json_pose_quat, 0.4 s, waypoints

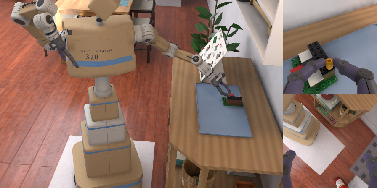R 370 -194 1287, 2 40 -92, 92 36 18, 126, tips 0 -74 146, 0 74 147. L 255 790 871, 60 56 -58, 69 -73 1, 9, tips 0 12 145, 0 -14 146. Base. Camera 1797 -216 2058, -80 21 -57, 25 97 2
{"right": {"position": [0.370, -0.194, 1.287], "rotation": [0.102, -0.537, -0.819, -0.177], "gripper": 0.126, "thumb": [0.000, -0.074, 0.146], "index": [0.000, 0.074, 0.147]}, "left": {"position": [0.255, 0.790, 0.871], "rotation": [0.167, -0.825, -0.329, -0.427], "gripper": 0.009, "thumb": [0.000, 0.012, 0.145], "index": [0.000, -0.014, 0.146]}, "base": [0.000, 0.000, 0.000]}

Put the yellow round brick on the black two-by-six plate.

{"left": {"position": [0.258, 0.790, 0.868], "gripper": 0.000, "thumb": [0.000, -0.006, 0.137], "index": [0.000, 0.013, 0.132]}}
